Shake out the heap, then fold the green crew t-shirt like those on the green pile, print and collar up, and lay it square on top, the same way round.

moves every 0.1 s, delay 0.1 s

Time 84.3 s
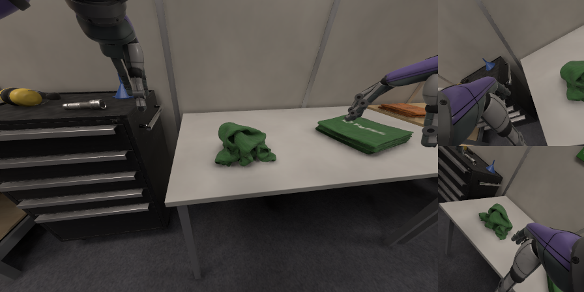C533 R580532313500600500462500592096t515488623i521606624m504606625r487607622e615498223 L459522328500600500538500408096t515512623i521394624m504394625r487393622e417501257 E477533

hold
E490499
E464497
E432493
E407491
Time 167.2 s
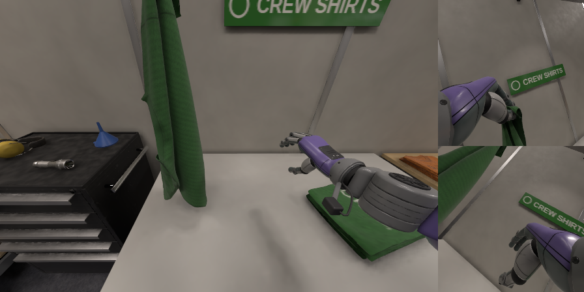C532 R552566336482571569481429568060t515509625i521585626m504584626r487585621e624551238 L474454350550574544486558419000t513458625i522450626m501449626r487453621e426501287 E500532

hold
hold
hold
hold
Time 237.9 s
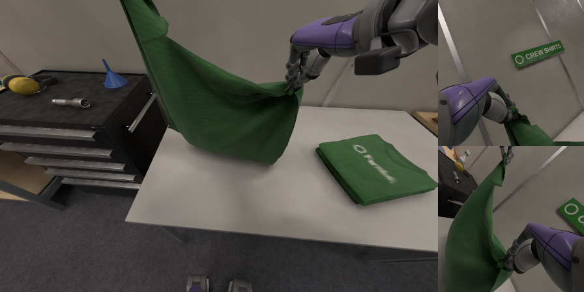C550 R542537326508592539452469582000t514537624i521550625m503549625r488547622e611537266 L453498358546576546473561425000t513457624i523450626m507447627r487453621e387524272 E505550

R533467498504496498500 L506473486500498498500
R532465498504496498500 L506470486501498498500
R531467498504496499500 L507472487501498499500
R530465499504496499500 L507471486500498499500
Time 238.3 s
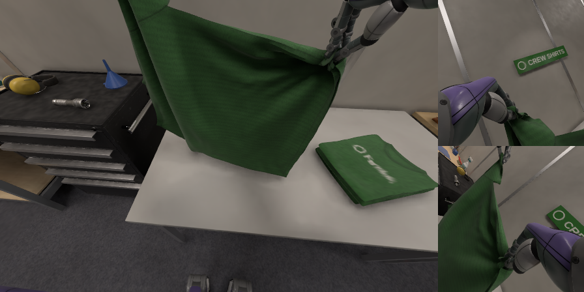C550 R556523326507589545446466577000t514537624i521550625m503549625r488547622e618532256 L455486352546575548477562425000t513457624i523450626m507447627r487453621e388519274 E505550

R530464499504496498500 L507470485500498498500
R529464498504497498500 L507469485501498498500
R528464498503497498500 L507469485501498499500
R529463498503497499500 L507467485500498499500
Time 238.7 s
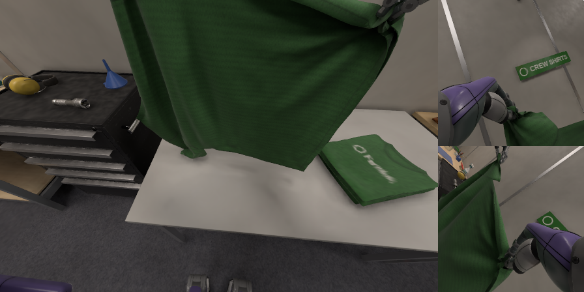C550 R570505325507586551440462571000t514538624i521550625m503549625r488547622e620527251 L459472345547573550481563425000t513457624i523450626m507447627r487453621e392511277 E505550

R528464498504496499500 L507468485500498498500e510478502
R528462498504496498500 L508467484501498498500
R526463498504497498500 L507467484501498499500
R521471499503498498500 L505474488
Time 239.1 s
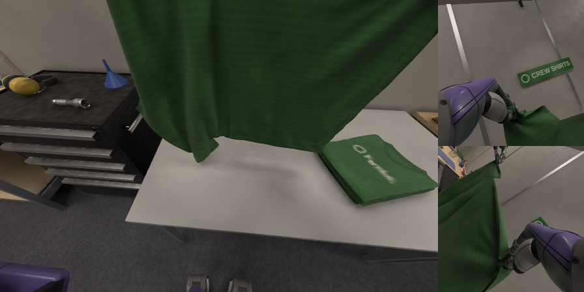C550 R582489324505583556436460565000t514538624i521550625m503549625r488547622e618521253 L462458338547572551484564425000t514458625i523450626m508447627r487453621e397502278 E505550

R514481500502499499500t505535483 L503483492500499499500
R508490500501500499500 L501491496
hold
hold
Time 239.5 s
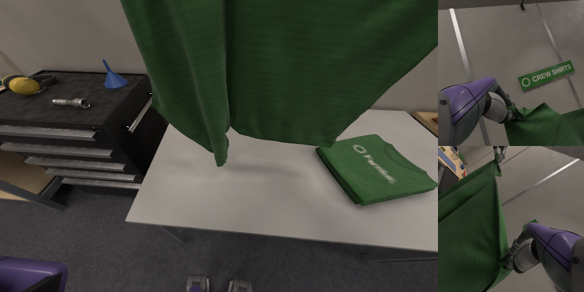C550 R585484324505582557434459563000t514538624i521550626m503549625r488547622e617519255 L463453336547571552486564425000t514458625i523450626m508447627r487453621e399498278 E505550

R500500500
hold
hold
hold
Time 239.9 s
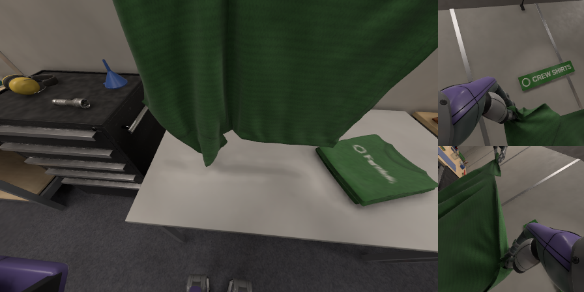C550 R585483324505582557434460564000t514538624i521550626m503549625r488547622e617519255 L463453336547571552486564425000t514458625i523450626m508447627r487453621e399498278 E505550

E499497
E491479
E478452
E467427
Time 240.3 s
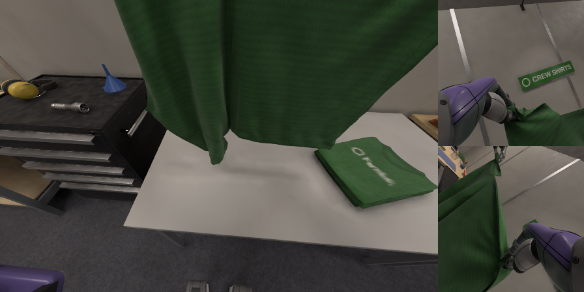C547 R584484325504582558433460562000t514538624i521550626m503549625r488547622e617519257 L462454335546571553487564424000t514458625i523450626m508447627r487453621e399499276 E504548

E463419
E470434
hold
hold
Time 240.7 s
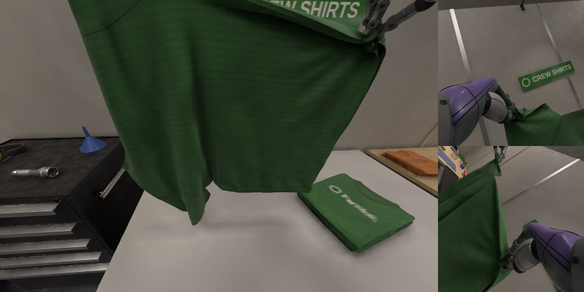C530 R569491333496582558425460552000t514538624i521550626m503549625r488547622e611527270 L447461326539571559498564423000t514458625i523450626m508447627r487453621e393506259 E496530

hold
hold
hold
hold
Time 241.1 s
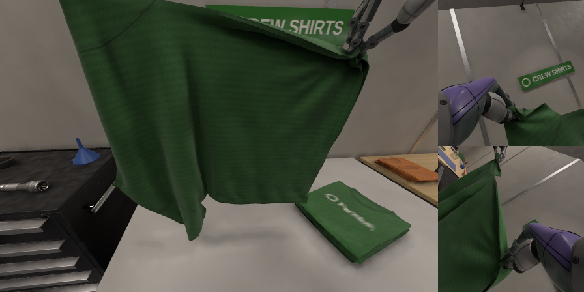C528 R568492334495582558424460551000t514538624i521550626m503549625r488547622e611527272 L445462325538571559499564423000t514458625i523450626m508447627r487453621e392507257 E495528

hold
hold
hold
hold
